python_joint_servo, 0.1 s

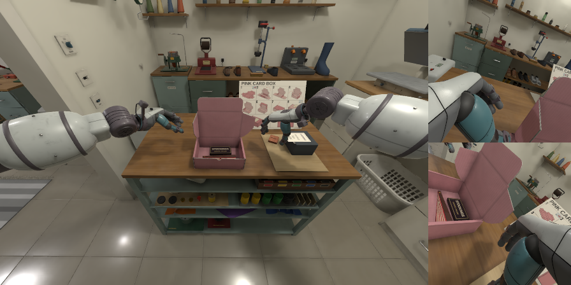R joints 106 64 -77 106 75 -52 6, 776 -284 945, 10 -4 -99, 80 60 6, 78, tips 21 9 153, 30 107 155, 6 107 154. L joints 106 62 -85 110 53 -29 98, 806 166 984, 19 -76 -62, -97 -25 0, 48, tips 21 -24 153, 30 -92 154, 6 -92 154. Torso joints 402. Base. Head 0 40. Camera 232 0 1363, 77 0 -64, 0 -100 0
right.servo_j([1.842, 1.109, -1.341, 1.843, 1.304, -0.913, 0.100])
right.gripper.move(0.078)
right.move_thumb(0.021, 0.009, 0.153)
right.move_index(0.030, 0.107, 0.155)
right.move_middle(0.006, 0.107, 0.154)
left.servo_j([1.851, 1.090, -1.484, 1.919, 0.923, -0.505, 1.712])
left.gripper.move(0.048)
left.move_thumb(0.021, -0.024, 0.153)
left.move_index(0.030, -0.092, 0.154)
left.move_middle(0.006, -0.092, 0.154)
torso.move(0.402)
base.move(0.000, 0.000, 0.000)
head.move(0.000, 0.699)

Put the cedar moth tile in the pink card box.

right.servo_j([1.836, 1.094, -1.337, 1.831, 1.170, -0.948, 0.315])
right.move_thumb(0.022, 0.009, 0.153)
left.move_thumb(0.021, -0.023, 0.153)
